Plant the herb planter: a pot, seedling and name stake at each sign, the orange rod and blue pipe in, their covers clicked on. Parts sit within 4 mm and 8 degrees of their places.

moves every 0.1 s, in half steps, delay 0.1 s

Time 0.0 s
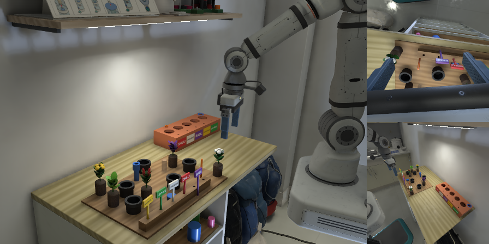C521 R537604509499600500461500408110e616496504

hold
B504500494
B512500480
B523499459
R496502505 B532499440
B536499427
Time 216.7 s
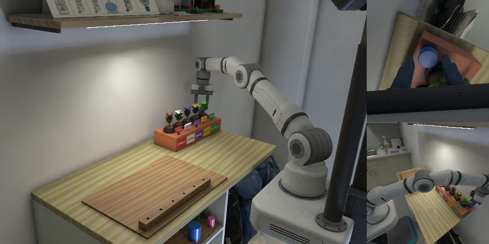C521 R522639680499600500599501486044e565577597

R500518500
R500522500
R500518500
R500510500
hold
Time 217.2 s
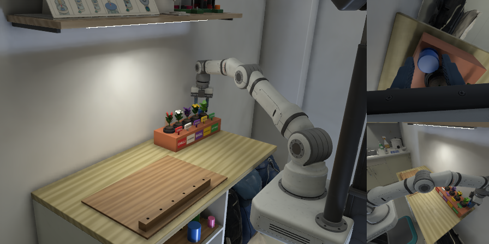C521 R522644680499600500599501486044e565578598

hold
R500500500500500500476
hold
hold
hold
hold
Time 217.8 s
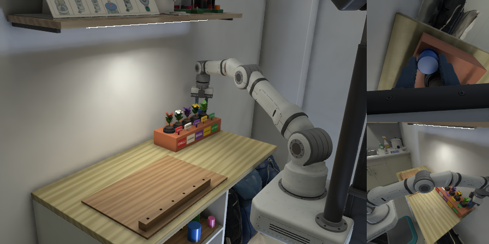C521 R522644680499600500599501486034e565578598

hold
hold
hold
R500496500
R500492500
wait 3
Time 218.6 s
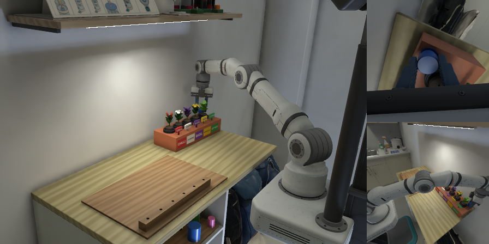C521 R522643680499600500599501486033e565578598

R500504500
R500508500500500500511
R500508500
hold
hold
hold
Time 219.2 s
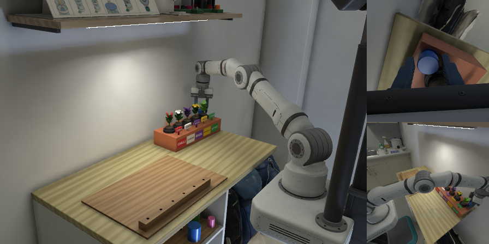C521 R522644680499600500599501486044e565578598

hold
R501482498
R501460498
R502432494
R506416490
R511414478
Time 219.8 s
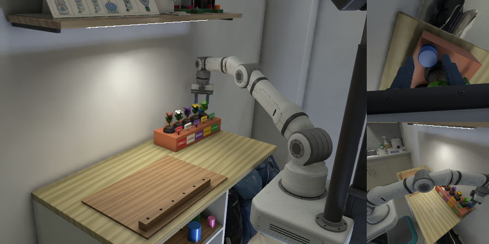C521 R522637679499600500599501486044e566576597

R516422470500500500526
R520436460
R524448454
R528462444
R534472434
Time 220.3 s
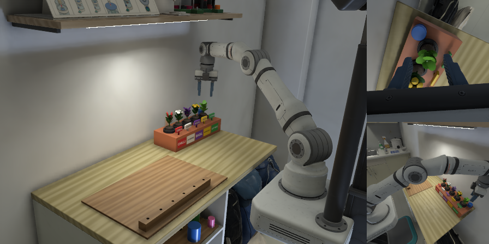C521 R527617670499600500599501486058e571555586

R539482423
R545488412
R547494407
R546498409
R542504420
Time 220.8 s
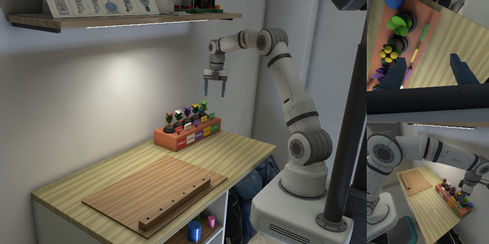C521 R537614651499600501599501486070e579537570

R535510432
R524516456
R512518475
R505512491
R501504496
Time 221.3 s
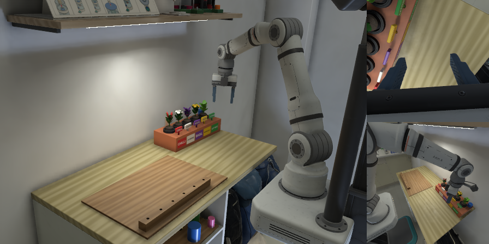C521 R545618635499600500599501486070e585529558

hold
hold
R496504509497504501500
R493508519494510500500
R488512530491518501500
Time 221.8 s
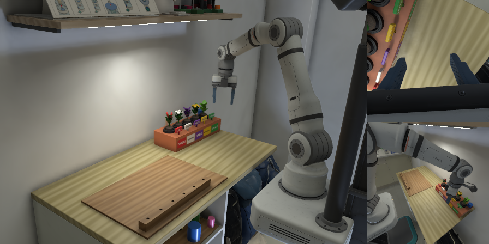C521 R545618636499600499599501484070e584530560

R484516537489524502460
R481518542487528506460
R482520547485530505460
R479520548485530505500
R478522545487530506461
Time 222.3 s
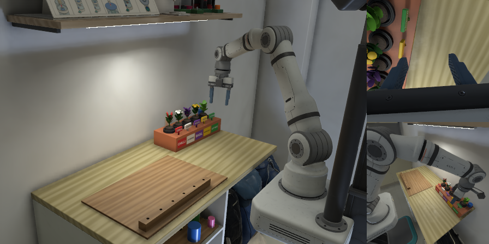C521 R540622647495599488592500462056e580541575

R481524542489528506500
R483526538491526507500
R485532533491520507500
R488536525493516506500
R493536517497510503500
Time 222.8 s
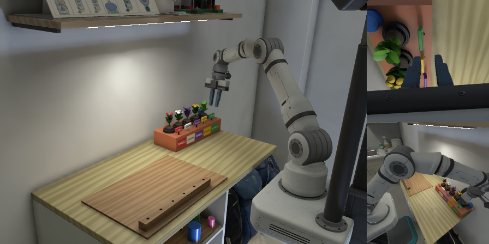C521 R535630657486597480582500442022e578552586

R496530509499506502500
R497518503
hold
hold
hold
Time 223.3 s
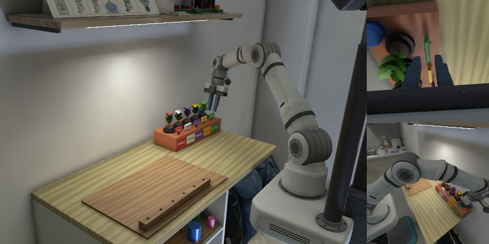C521 R534635659484597480579501439022e578554588

R503516499
R503532499500498500500
R503538499
R503532499
R501518498
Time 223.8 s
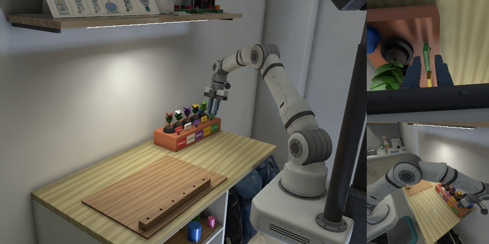C521 R535642658484597480580501440022e577556589

R500506500
hold
R500498500500500500484
hold
hold
hold
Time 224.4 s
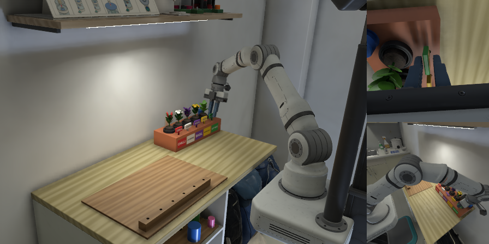C521 R535642658484597480580501440012e577556589

R500500500
hold
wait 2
R500500500503504497500
R501500498506506496500
R499500497505504498500
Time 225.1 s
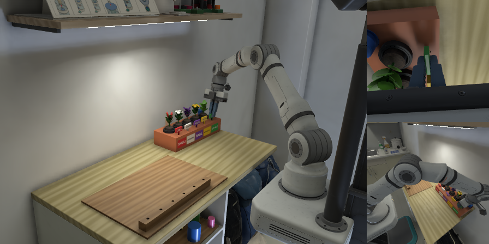C521 R535642658485597482578501438007e577555588

hold
hold
R500500500500500500511
hold
hold
hold
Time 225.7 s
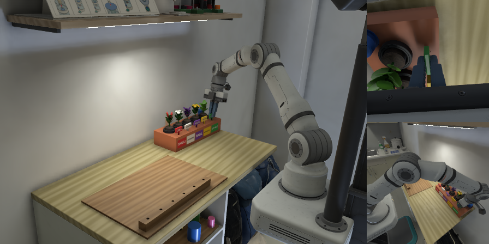C521 R535642658485597483578501437016e577554588

hold
hold
R499484497
R496468494
R488456482503500499500
R479454470503502499504
